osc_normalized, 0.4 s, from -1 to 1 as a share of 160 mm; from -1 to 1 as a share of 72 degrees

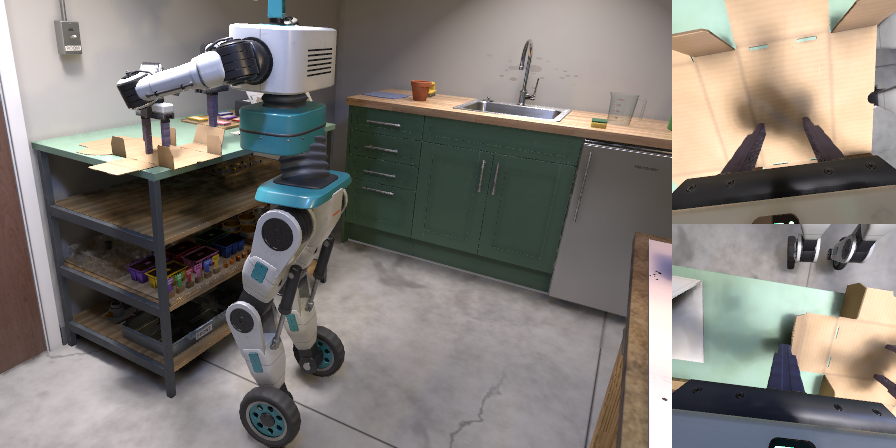R 457 -242 927, 0 0 -100, 13 99 0, 0. L 510 7 865, 0 0 -100, -99 14 0, 70. Base. Camera -658 1364 1307, 33 -87 -37, -93 -37 5

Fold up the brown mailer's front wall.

[-0.037, -0.205, -0.125, 0.000, 0.000, 0.000, 1.00, 0.000, 0.000, 0.000, 0.000, 0.000, 0.000, -0.09, 0.000, 0.000, 0.000]
